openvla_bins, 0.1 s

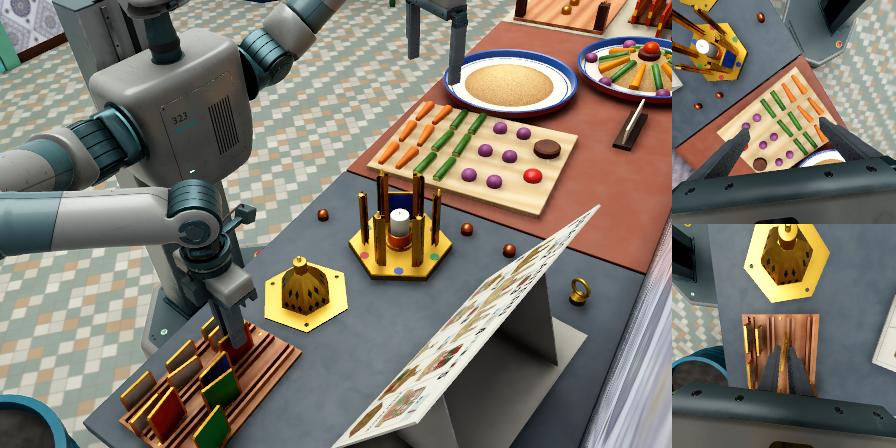R -164 179 909, 8 74 67, 73 42 -54, 14. L 198 -325 1159, 8 73 67, -48 -56 67, 128. Base. Camera 794, -8 -74 -67

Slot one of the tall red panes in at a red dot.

128 128 128 128 128 128 0 128 128 128 128 128 128 255 128 128 128
